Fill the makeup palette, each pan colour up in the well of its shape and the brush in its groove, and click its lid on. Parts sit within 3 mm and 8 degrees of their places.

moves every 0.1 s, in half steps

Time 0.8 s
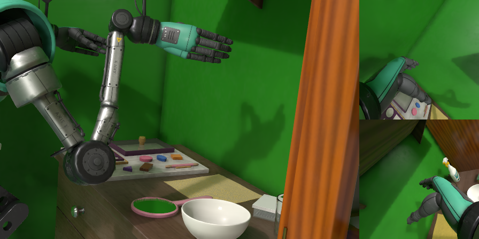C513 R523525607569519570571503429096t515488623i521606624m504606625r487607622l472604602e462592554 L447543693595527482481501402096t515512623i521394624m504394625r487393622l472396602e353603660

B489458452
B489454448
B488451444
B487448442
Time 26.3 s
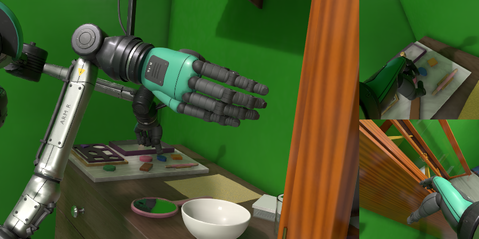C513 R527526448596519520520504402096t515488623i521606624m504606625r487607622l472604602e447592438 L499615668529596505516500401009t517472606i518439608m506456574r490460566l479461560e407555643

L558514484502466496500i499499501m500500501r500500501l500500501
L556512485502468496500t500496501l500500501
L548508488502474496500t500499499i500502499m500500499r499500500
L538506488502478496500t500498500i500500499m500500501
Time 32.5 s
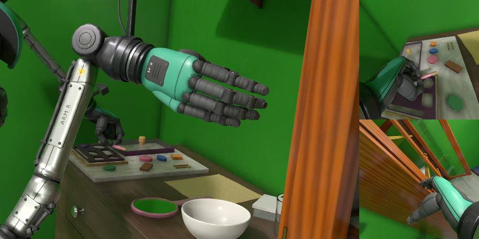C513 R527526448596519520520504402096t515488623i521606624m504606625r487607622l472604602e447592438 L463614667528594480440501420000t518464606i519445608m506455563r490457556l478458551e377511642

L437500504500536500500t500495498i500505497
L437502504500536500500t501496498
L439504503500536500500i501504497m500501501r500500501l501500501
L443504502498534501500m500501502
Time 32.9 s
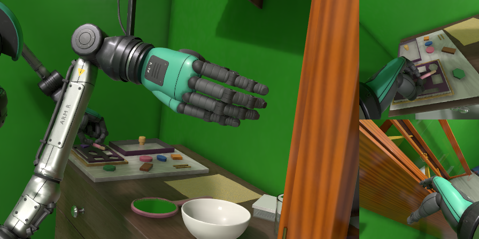C513 R526525448596519520520504402096t515488623i521606624m504606625r487607622l472604602e447592438 L449615668522594474421501439000t518465607i519445608m506455563r490457556l478458551e368511639

L452504503497528500500t500496498i501504498r500501502
L463504503499522498500l500501501
L477504501500514500500
L487504501500508500500
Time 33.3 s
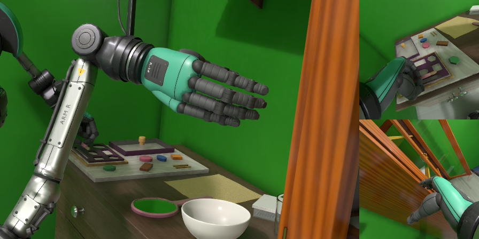C513 R526525448596519520520504402096t515488623i521606624m504606625r487607622l472604602e447592438 L442616668518594470413501451000t518465607i519445608m506456564r490458558l478459552e365512638

L494504500
L500502500500502500500
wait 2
L500498500
hold
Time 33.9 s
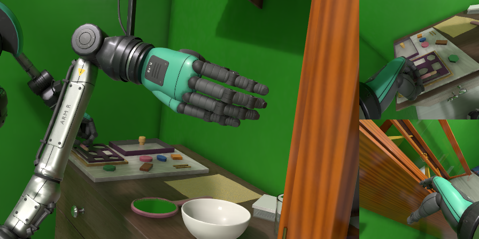C513 R527525448596519520520504402096t515488623i521606624m504606625r487607622l472604602e447592438 L442616668518594470412501452000t518465607i519445608m506456564r490458558l478459552e365512638

hold
hold
L503504495498500501500
L505510488
L505516488
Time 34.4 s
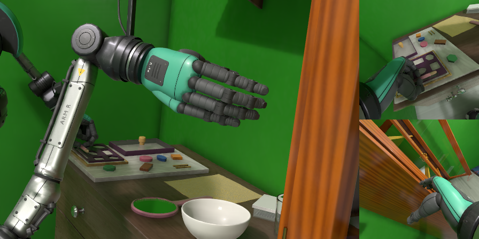C513 R527526448596519520520504402096t515488623i521606624m504606625r487607622l472604602e447592438 L442618667517594470412500452000t518465607i519445608m506456564r490458558l478459552e365512638

L505520493
L503516497
L500510500
L498504501
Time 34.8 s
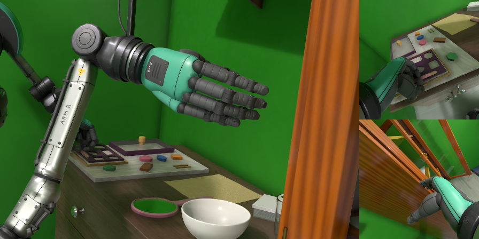C513 R527526448596519520520504402096t515488623i521606624m504606625r487607622l472604602e447592438 L443621666517594470412500452000t518465607i519445608m506456564r490458558l478459552e366515639

L499504498t500497498i500503498
Lt500499499i500501499
Lt500501500i500499500
Lt500501500
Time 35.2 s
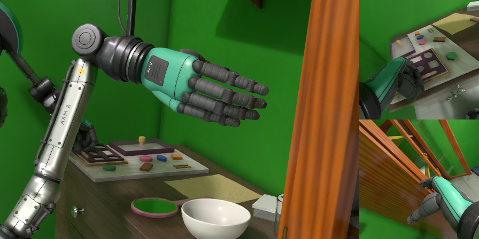C513 R527526448596519520520504402096t515488623i521606624m504606625r487607622l472604602e447592438 L443621666517594470412500452000t518465606i519444608m506456564r490458558l478459552e366515639

L500500500t500503500i500498500
Lt500504501i500497500
Li500496500
Lt500502500
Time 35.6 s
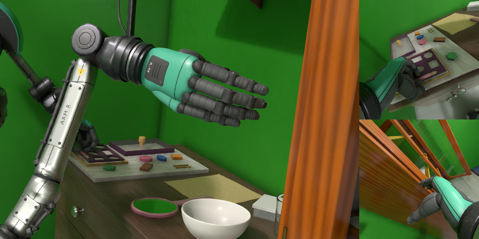C513 R527526448596519520520504402096t515488623i521606624m504606625r487607622l472604602e447592438 L443621666517594470412500452005t518468606i519441608m506456564r490458558l478459552e366515639

Lt500502500
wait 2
Lt500499500
Lt500498500
Li499500501
hold
L500498500t500499500
L502490499
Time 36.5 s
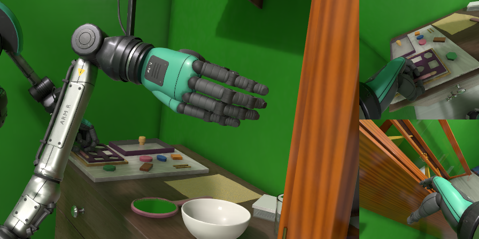C513 R527526448596519520520504402096t515488623i521606624m504606625r487607622l472604602e447592438 L443621666517594470412500452005t518468607i518440609m506456564r490458558l478459552e366515639

L505478496498498501500t500499500
L514462485497494500500i500499500m500501504r500501503l500500502
L524452473499490498500i500499499m500500506r500501505
L529452469499488498500m500501507l501501505
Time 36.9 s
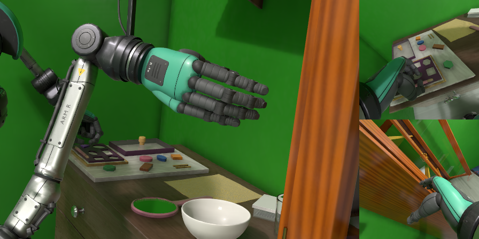C513 R527525448596519520520504402096t515488623i521606624m504606625r487607622l472604602e447592438 L447612662519593470415500447005t518467607i518439608m506456569r490459562l478459554e366509637

L527460471497490500500m500500505r500499503
L520472477497492500500r500500502l500500503
L514484485499496498500m500500502r500500502l500500502
hold
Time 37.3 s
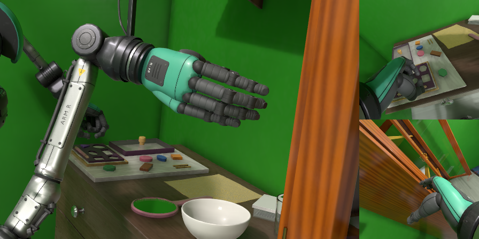C513 R527526448596519520520504402096t515488623i521606624m504606625r487607622l472604602e447592438 L451607658521593469418500443005t518467607i518439608m506457573r490459564l478460558e367503635

L502498499m500500501r500501501
Lr500501501
Ll500501501
Lr500500501
Lt500503504i499496506
Lt500515514i497482516
Lt499529517i496466516l501500500
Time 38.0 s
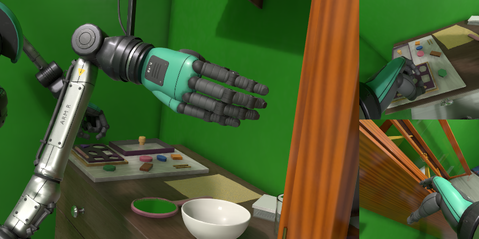C513 R527526448596519520520504402096t515488623i521606624m504606625r487607622l472604602e447592438 L451607658521593469418500443013t518472613i516432617m506457574r490460566l478461560e367503635

Lt499536511i499466508
Lt498527503i501476499
Lt498516499
hold
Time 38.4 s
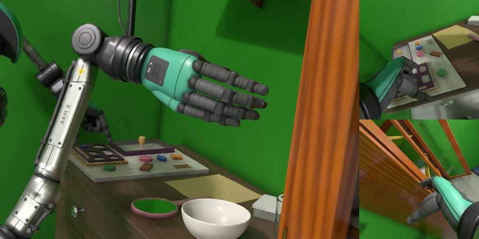C513 R527526448596519520520504402096t515488623i521606624m504606625r487607622l472604602e447592438 L451607658521593469418500443068t515510624i515397625m506457574r490460566l479461560e367503635

Lt499503499
hold
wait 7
L506502495500498500500t500496501i499501500
L512504487500494500500t500488502i499507501
